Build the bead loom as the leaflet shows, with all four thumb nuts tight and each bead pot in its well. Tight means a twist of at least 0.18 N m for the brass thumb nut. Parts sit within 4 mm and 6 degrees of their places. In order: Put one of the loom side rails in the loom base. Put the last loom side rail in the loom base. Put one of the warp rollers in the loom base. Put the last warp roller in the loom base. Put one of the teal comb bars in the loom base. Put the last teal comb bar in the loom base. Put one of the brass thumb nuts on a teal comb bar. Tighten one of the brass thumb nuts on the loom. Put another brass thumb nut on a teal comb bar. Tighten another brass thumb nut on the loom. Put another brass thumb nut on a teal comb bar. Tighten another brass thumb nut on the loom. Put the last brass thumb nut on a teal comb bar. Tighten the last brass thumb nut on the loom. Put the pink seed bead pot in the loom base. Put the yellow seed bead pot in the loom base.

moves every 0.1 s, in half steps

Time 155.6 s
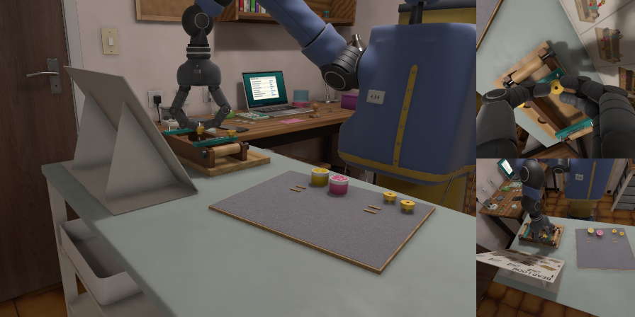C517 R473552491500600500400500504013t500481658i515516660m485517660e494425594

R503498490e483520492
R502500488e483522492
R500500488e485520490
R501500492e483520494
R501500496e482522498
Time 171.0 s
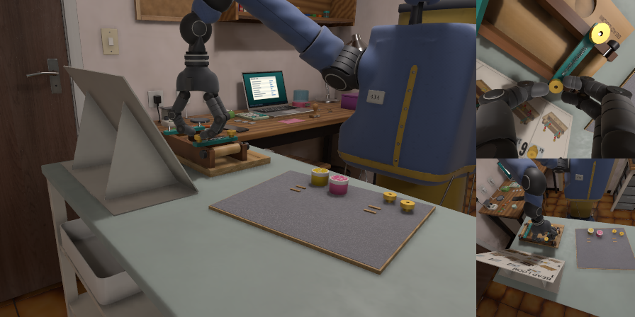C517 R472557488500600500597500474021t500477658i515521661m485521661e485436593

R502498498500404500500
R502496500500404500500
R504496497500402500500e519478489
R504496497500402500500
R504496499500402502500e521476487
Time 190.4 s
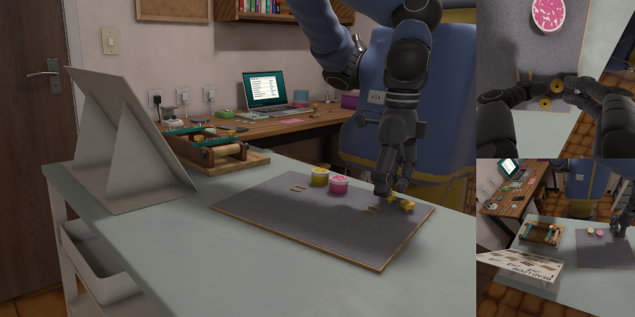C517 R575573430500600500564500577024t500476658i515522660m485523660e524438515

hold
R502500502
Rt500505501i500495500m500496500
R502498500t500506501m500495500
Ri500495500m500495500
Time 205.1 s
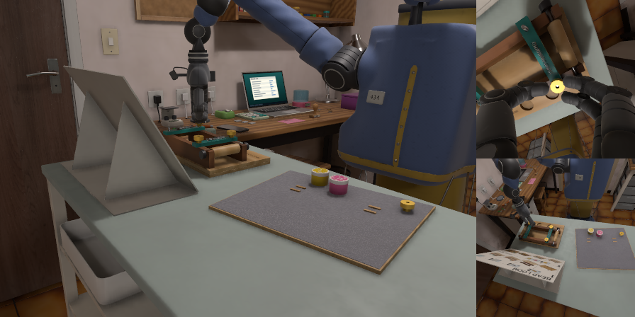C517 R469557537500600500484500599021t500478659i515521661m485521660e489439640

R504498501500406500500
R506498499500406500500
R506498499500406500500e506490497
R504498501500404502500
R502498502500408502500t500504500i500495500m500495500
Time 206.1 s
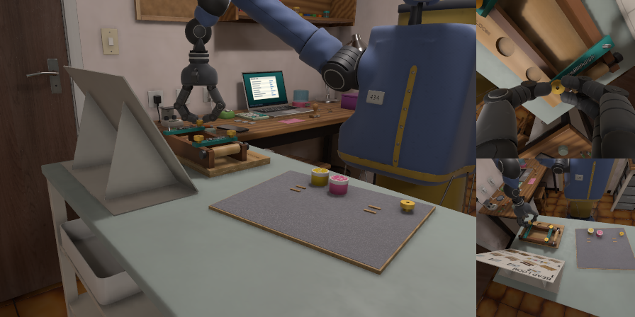C517 R469557537500600500401500515014t500482659i515518661m485520660e489439641

R502500500500500500500t500501498i500496498m500495498
Rm500495498
R504498499500506500500t500503499e488518504
R504498499500540500500i500496498m500495498e473544510
R504498497500576500500t500504498m500494498
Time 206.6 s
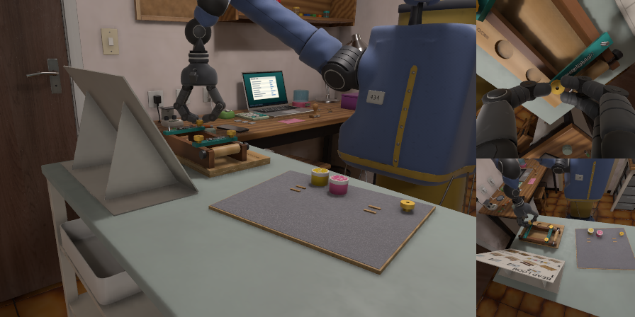C517 R469557537500600500404500526014t500482658i515517660m485519660e487443642

R502498498500592500500i500495498
R504498499500596500500t500504498m500493498
R504498499500598500500t500505498e491518505
R504498499500598500500i500494497m500492497
R504498499500596500500t500506497e490516503
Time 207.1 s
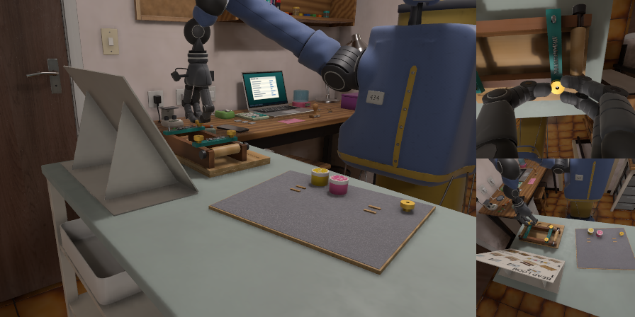C517 R468557537500600500459500591013t500482658i515517661m485519661e484448642

R504498499500596500500i500493496m500492496
R504500499500596502500i500492496m500491496e498504502
R504500499500594502500t500507497e502498502
R506498499500594500500
R506498499500594500500e493512505
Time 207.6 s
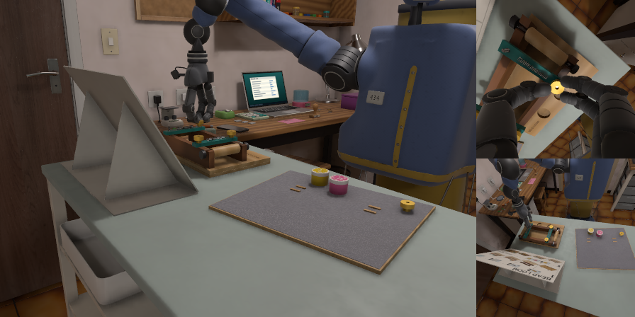C517 R468557537500600500544500590013t500482658i515517661m485518661e483449643

R504500499500594500500t500508496
R504500499500596500500e493514505
R504500499500598500500
R506500499500596500500e492514503
R506500499500596500500
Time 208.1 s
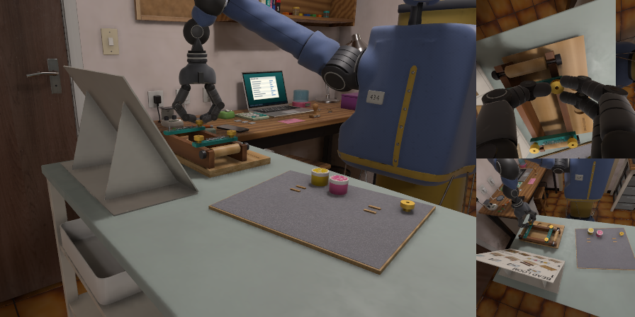C517 R468557538500600500597500523013t500481658i515516661m485518661e482451644

R506500497500596500500e492514503
R504500497500596500500
R504498497500596500500e494514503
R504498497500596500500
R504500497500596500500e494512503
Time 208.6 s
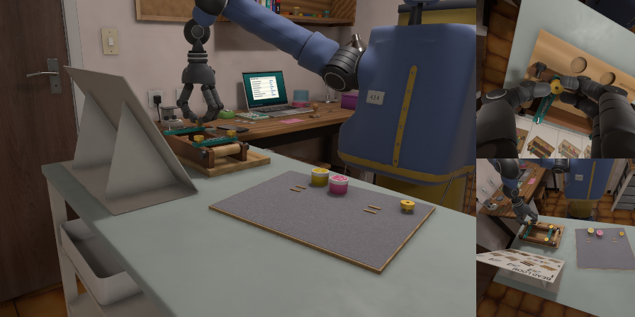C517 R468557538500600500579500439013t500481658i515516661m485518661e480454644

R504500497500596500500t500508497
R504498497500598500500e492514503
R504500497498598500500
R504500497498596500500e495514505
R504500497500596500500t500507497
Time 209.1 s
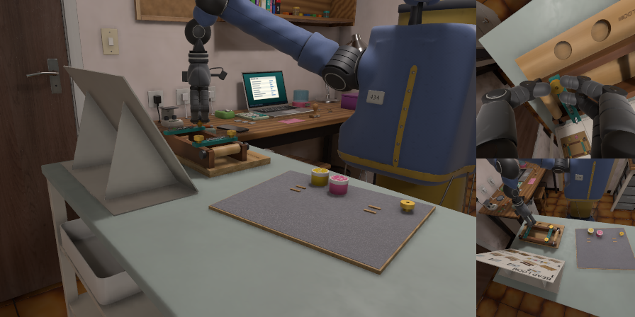C517 R468557538500600500510500401013t500481658i515516661m485518661e479456645

R504500497500596500500e494512501
R504500497498596500500
R504500497498596500500i500494496e495514505
R504500497498590500500t500505498i500495497m500495497e498506502
R504498497500568500500t500501499i500499499m500498499e504492499
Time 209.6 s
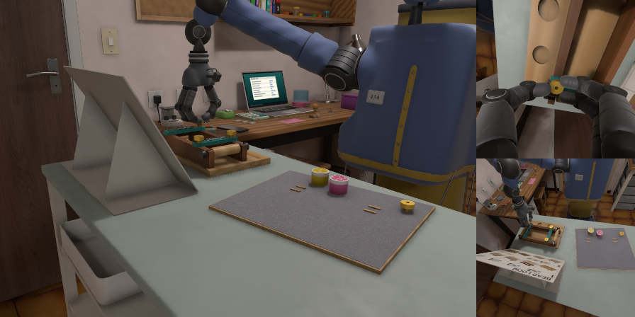C517 R469557538500600500424500435013t500481658i515516661m485518661e478458644

R504498497500544500500t500499500i500501500m500501500e510482501
Rt500497500i500502500m500502500
R504498499500506500500t500496500i500504500m500504500
R502498500t500497500
Rt500499500i500503500
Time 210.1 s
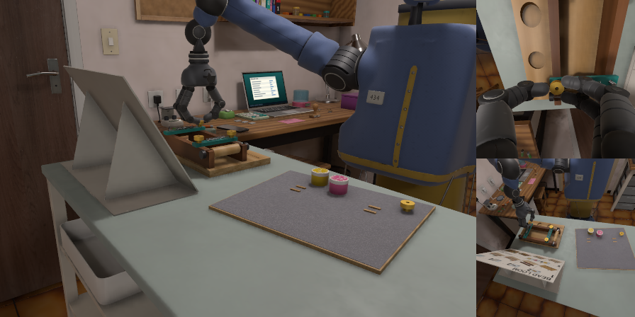C517 R469558538500600500413500451020t500477658i515519660m485521661e480455644

R502496500498496500500i500502500
R502494500498484500500t500500501
R502494500500464502500e502496502
R502496500500436502500
R502496500500416500500e504494499
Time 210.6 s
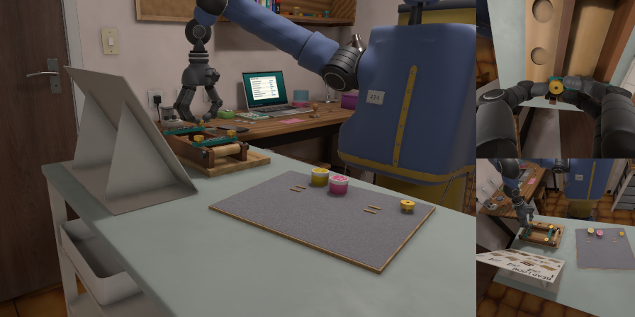C517 R469557537500600500430500429021t500477659i515521661m485522661e480454644

R502496502502408500500m500499500
R502496500500404502500e504494499
R502498500500404500500
R500496500500406500500e504494499
R500496500500406500500
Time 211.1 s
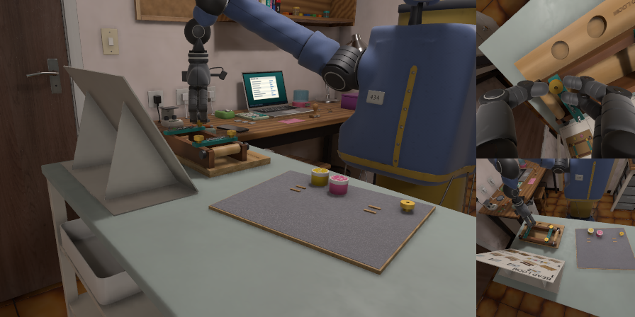C517 R468557538500600500511500401021t500477659i515521661m485521660e482451644

R502496500500404502500e504494499
R502498500500404502500
R502498498500404500500e504492497
R502498498502406500500
R502496498500406502500
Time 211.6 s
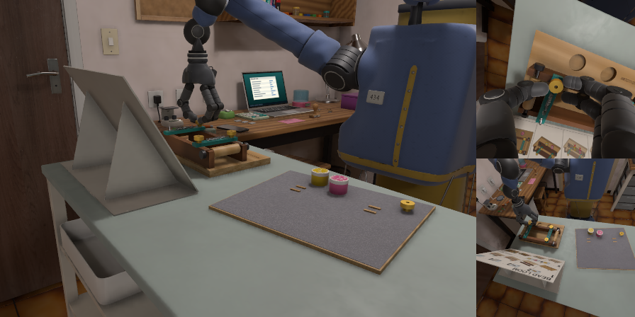C517 R468557537500600500584500446021t500477659i515521661m485521660e483448643

R502496500500404500500e504494499
R502496500500404500500
R504496497500406502500e506490497
R504498497500406502500
R504498497500404500500e506490497
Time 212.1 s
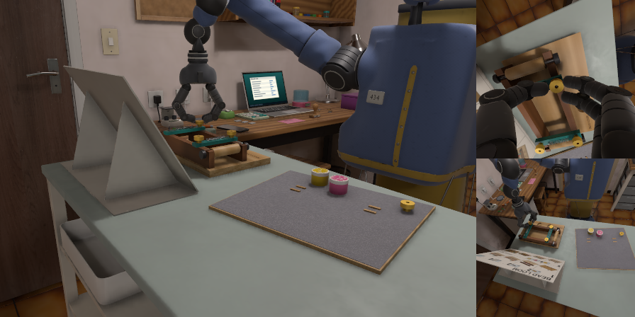C517 R468557537500600500597500524021t500477659i515521661m485521660e485446642

R502498500500404500500
R504496499500406500500
R504496499500406502500e506490497
R504496497500404502500
R504496499500404500500e508488497
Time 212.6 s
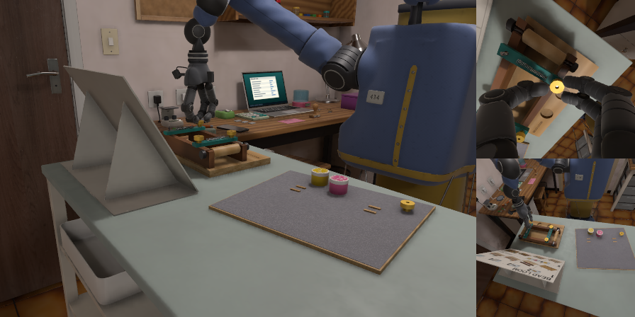C517 R468557537500600500534500594021t500477659i515521661m485521660e487442641

R504498499500406500500
R504496499500406500500
R504498501500404500500e508490497
R504498501500406502500
R506496499500408502500
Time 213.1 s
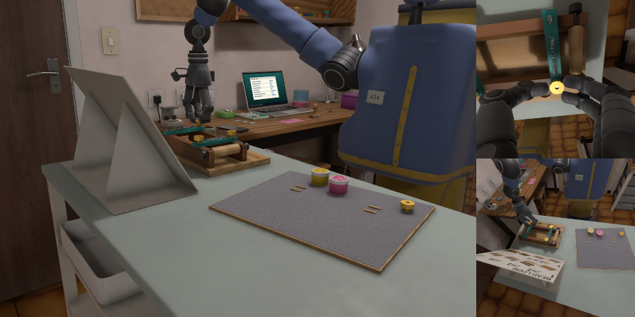C517 R469557537500600500448500585021t500477659i515521661m485521660e489438640

R504498501500408500500e489518506
R502498502500408500500
R502500502500414500500t500504500i500495500m500495500
R504498499500434500500t500505500e488518504
R504498499500458500500t500505500i500494500m500494500e479534509
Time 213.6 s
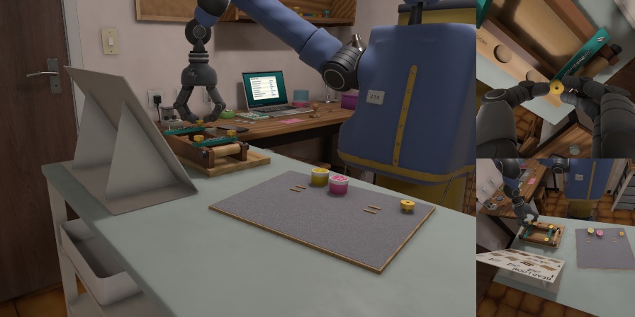C517 R469557537500600500403500523016t500480659i515518661m485518661e488441641

R502500500500480500500t500504500m500499499
Rt500500499i500498499m500498499
Rt500504497i500495497m500495497
Rt500507495i500492495m500491495
R502498500500508500500t500508496
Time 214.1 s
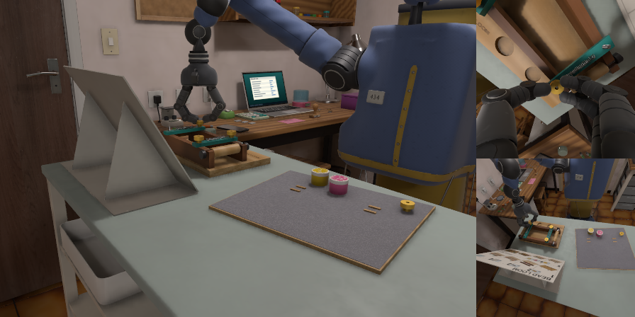C517 R469557537500600499401500514013t500481658i515516660m485518660e486443642

R504498499500540500500i500492496m500491496
R504498497500576500500t500507497i500493497m500492497
R502498498500594500500t500506497i500494497m500493497
R502498498500596500500i500493497m500492497e492514501
R502498498500596500500t500507496i500493496m500492496
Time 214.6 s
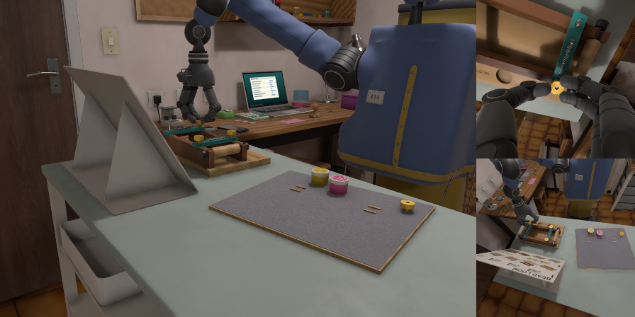C517 R469557537500600500429500571013t500481658i515516661m485518661e485446642

R502498498500596500500
R502498498500596500500e490516503
R502498500500596500500t500507497
R504498499500596500500e493514505
R504498499500596500500
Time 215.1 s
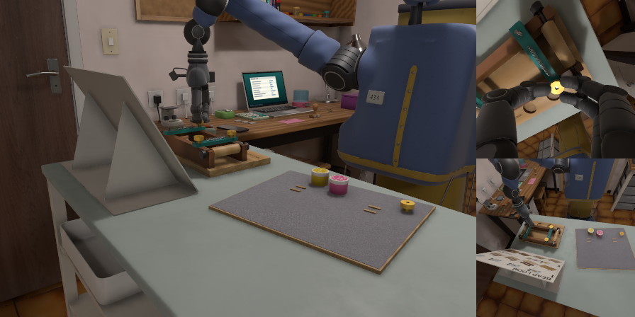C517 R468557537500600500502500600013t500481658i515516660m485518661e483449643

R504498499500596500500e492514503
R504498497500596500500
R504498499500596502500e493514505
R504498499500596502500
R504498499500596500500e495514505
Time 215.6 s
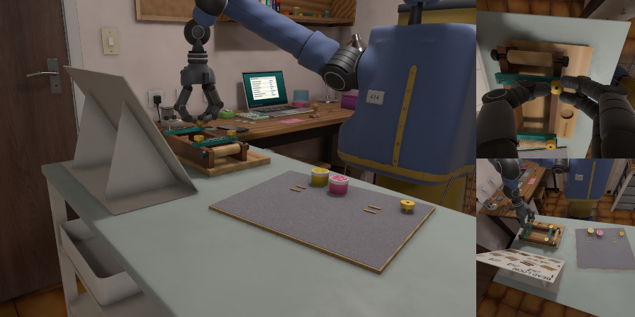C517 R468558537499600500585500553013t500481658i515516660m485517661e481452643

R504498497498596500500
R504498497498596500500e495514505
R504498497500594500500
R504498497500594500500e492512501
R504498497500596500500
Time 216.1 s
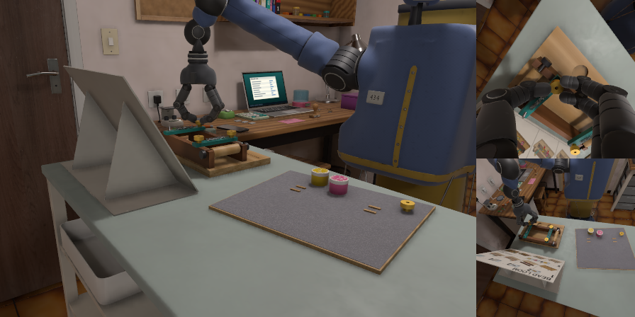C517 R468558538500600500597500476013t500481658i515516660m485517661e480454644

R504498497498596500500e495514505
R504498497498596500500
R504498497500596498500e495512505
R504498497500596498500
R504498497500596500500e495512505
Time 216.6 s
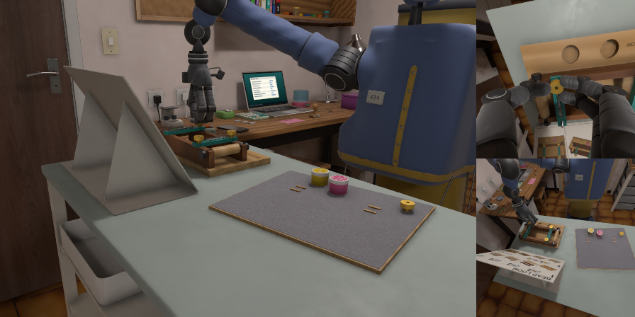C517 R468558538500600500534500406013t500481658i515516660m485517661e479457644

R504498497498596500500
R504498497498596500500e495514505
R504498497498596500500
R504498497500596500500e496508503
R504498497500596500500
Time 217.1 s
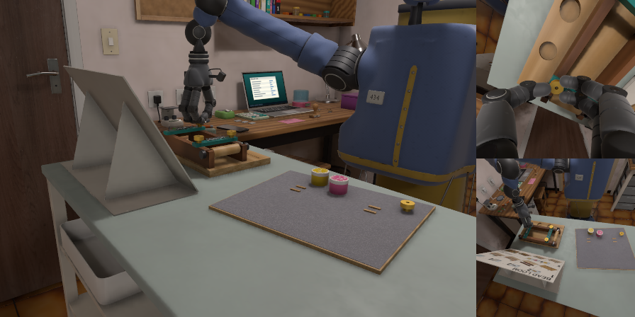C517 R469558538500600500455500411013t500481658i515516660m485517661e478459645

R504498497500588500500t500505498i500495498m500495498e498506502
R504498497498562500500t500501499i500499499m500499499e506492503
R504498497498538500500t500499500i500501500m500501500e510480503
R502498500500518500500t500497500i500503500m500503500
R502498500t500496500i500504500m500504500
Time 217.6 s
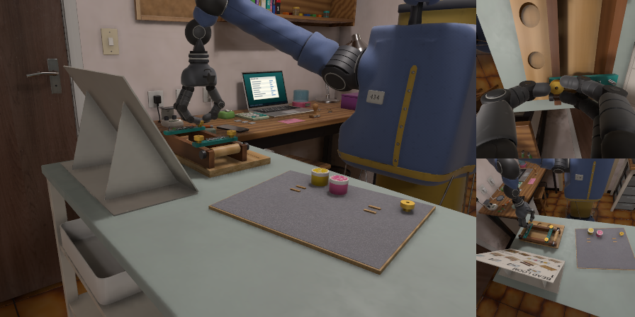C517 R469558538500600500412500452015t500480658i515516660m485518661e479456644

Rm500503500
Rt500499500i500503500
R504496499500494500500
R504494499500480500500
R502492500500462502500
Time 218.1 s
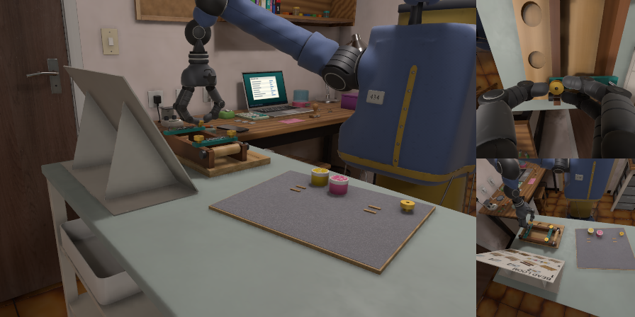C517 R469558537500600500414500449021t500477658i515520660m485521661e479456644

R502494502500434502500m500500499e505496505
R502496502500412500500
R502496500500404500500e504496503
R500496500500404500500
R500496500500402500500e504492499
